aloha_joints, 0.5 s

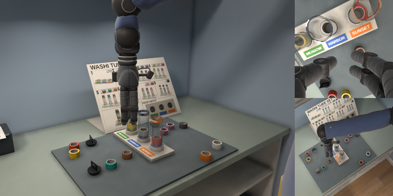R joints 98 15 -119 88 -63 8 2, 808 -13 134, 0 0 -100, -94 33 1, 23, tips 0 -24 177, 15 21 178, -15 21 179. Torso joints 842. Base. Camera 80 304 442, 84 -45 -29, -47 -88 1
[1.703, 0.267, -2.082, 1.542, -1.096, 0.140, 0.040, 0.15, 0.000, -0.024, 0.177, 0.015, 0.021, 0.178, -0.015, 0.021, 0.179, 0.842, 0.000, 0.000, 0.000]

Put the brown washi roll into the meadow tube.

[1.611, 0.259, -2.049, 1.563, -1.101, 0.043, 0.311, 0.27, 0.000, -0.032, 0.177, 0.015, 0.031, 0.178, -0.015, 0.031, 0.179, 0.842, 0.000, 0.000, 0.000]
